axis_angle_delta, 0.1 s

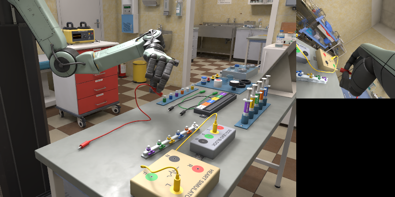R 594 189 152, 24 -56 -79, 76 -40 51, 0, tips 22 42 128, 25 67 131, 8 54 76, -13 52 68. Base. Camera 1053 -318 375, -66 68 -33, 72 70 1

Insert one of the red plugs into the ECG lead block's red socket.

position: 0.9 2.5 0.5; rotation: -0.57 0.28 0.77 12.2; gripper: 0.0; thumb: 0.2 1.1 -0.5; index: 0.2 -1.1 -0.6; middle: 0.0 0.0 0.1; ring: 0.0 0.0 0.0
base: 0.0 0.0 0.0
